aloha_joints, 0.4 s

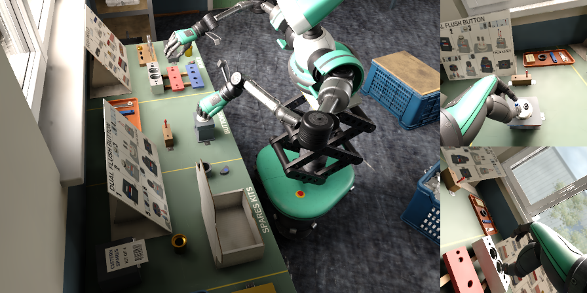R joints 84 85 -67 121 45 -29 23, 618 -293 169, 60 -9 -79, 70 52 48, 61, tips 15 9 124, 24 85 126, 6 84 125, -10 40 66, -21 39 59. L joints 108 55 -89 124 53 -69 104, 563 89 127, 13 -43 -89, -94 -33 2, 5, tips 15 -32 125, 16 -59 126, 7 -44 64, -10 -43 57, -22 -41 51. Torso joints 116. Base. Camera 776 1194 1047, -18 -69 -70, -97 24 0
[1.891, 0.969, -1.546, 2.163, 0.933, -1.199, 1.813, 0.05, 0.015, -0.032, 0.125, 0.016, -0.059, 0.126, 0.007, -0.044, 0.064, -0.010, -0.043, 0.057, -0.022, -0.041, 0.051, 1.470, 1.486, -1.166, 2.114, 0.794, -0.506, 0.393, 0.63, 0.015, 0.009, 0.124, 0.024, 0.085, 0.126, 0.006, 0.084, 0.125, -0.010, 0.040, 0.066, -0.021, 0.039, 0.059, 0.116, 0.000, 0.000, 0.000]

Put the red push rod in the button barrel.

[1.891, 0.968, -1.546, 2.163, 0.933, -1.199, 1.813, 0.18, 0.015, -0.025, 0.125, 0.015, -0.069, 0.126, 0.007, -0.043, 0.072, -0.010, -0.040, 0.061, -0.021, -0.039, 0.057, 1.470, 1.486, -1.167, 2.114, 0.794, -0.506, 0.393, 0.63, 0.015, 0.009, 0.124, 0.023, 0.085, 0.125, 0.006, 0.085, 0.125, -0.010, 0.040, 0.066, -0.021, 0.039, 0.059, 0.116, 0.000, 0.000, 0.000]
